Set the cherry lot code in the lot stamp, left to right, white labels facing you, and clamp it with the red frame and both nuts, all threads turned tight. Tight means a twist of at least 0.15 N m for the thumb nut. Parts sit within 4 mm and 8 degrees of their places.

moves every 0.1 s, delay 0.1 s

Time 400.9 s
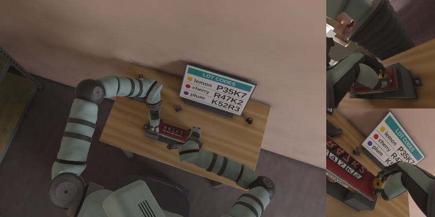C574 R530826311500600500543500590018t508524604i521556605m505555603e587784255 L488826326500600500483500599019t519476604i520444605m504445605e440732327

R499498500500489500500t499500500i500499500m501500500 L499499499500489500500t501500500i500499500m500501500
R499498500500485500500t500499500i500501500m500501500 L499499498500486500500t501501500m500499500
R499497500500484500500 L499497499500485500500
R499490499500490500500i500501500m500501500 L499490499500490500500t500500499i500499500m500499500
R500481499500496500500t500500499i500501500m500502500e502495501 L498481499500496500500t500501500i500498500m500499500e497484498
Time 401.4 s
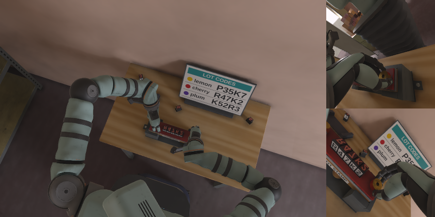C574 R530826312500600500523500597023t508521604i521557605m505556604e591780254 L488826325500600500463500593023t519479605i520443605m504444605e435731328

R504470497500494500500t501492500i500507500m500509501e512479502 L495470500500495500500t498508500i500492500m500493500
R510464495500490501500t502488500i499510500m500513501e521466498 L490463502500490500500t496511500i500489500m500489500
R520466492500487500500t503490501m500510501 L479465506500487500500t495510500i500491500m501490500
R527471489500486500500m500504501 L471472509500486500500t495506500
R526479489500489500500t502498501 L473480508500489500500
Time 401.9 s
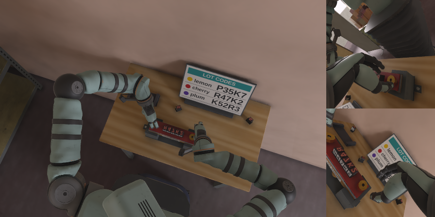C574 R537809309500600500504500600043t511512604i520567605m505568605e603764247 L482809328500600500446500584043t516488604i520432605m505433605e421715325

R520486492500492500500t502499500 L478486506500493500500
R511493496 L488493503499496501500t499500500
L496498501499499501500
R501499500
hold
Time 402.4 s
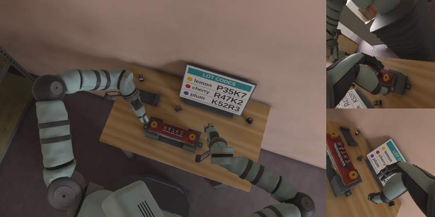C574 R544804307499600500494500600044t513510604i520568605m505568605e608759241 L474804330500600500438500579045t513490604i520432605m505432605e415712323

hold
hold
hold
hold
hold
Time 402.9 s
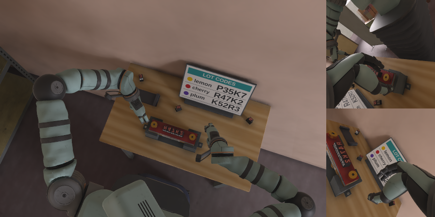C574 R544804307500600500495500600045t513510604i520568605m505568605e608759241 L474804330500600500439500579045t513490604i520432605m505432605e416712323

hold
hold
hold
hold
hold
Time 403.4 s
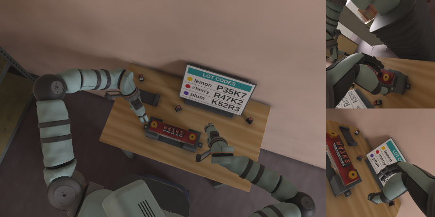C574 R544804307500600500495500600045t513510604i520568605m505568605e608759241 L474805330500600500439500579045t513490604i520432605m505432605e416712323

hold
hold
hold
hold
hold
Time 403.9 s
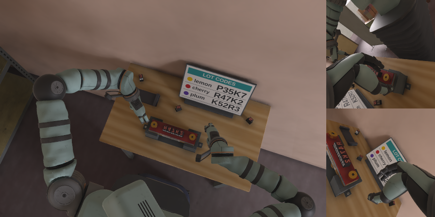C574 R544804307500600500495500600045t513510604i520568605m505568605e608759241 L474805330500600500439500579045t513490604i520432605m505432605e416712323

done
